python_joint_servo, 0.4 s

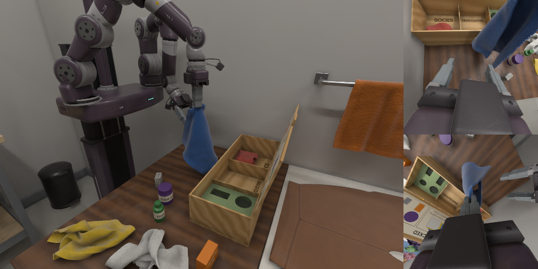R joints -29 38 -11 102 0 50 153, 441 23 342, 0 0 -100, -83 56 0, 4. L joints -13 -2 63 129 0 -55 0, 347 123 231, 68 -16 -71, -22 -97 0, 75. Torso joints 837. Base. Camera 813 -585 532, -46 79 -41, 87 50 -1
right.servo_j([-0.510, 0.668, -0.193, 1.781, -0.004, 0.880, 2.678])
right.gripper.move(0.004)
left.servo_j([-0.228, -0.031, 1.106, 2.245, 0.002, -0.954, 0.002])
left.gripper.move(0.075)
torso.move(0.837)
base.move(0.000, 0.000, 0.000)

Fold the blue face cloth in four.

right.servo_j([-0.510, 0.668, -0.193, 1.781, -0.003, 0.880, 2.680])
right.gripper.move(0.000)
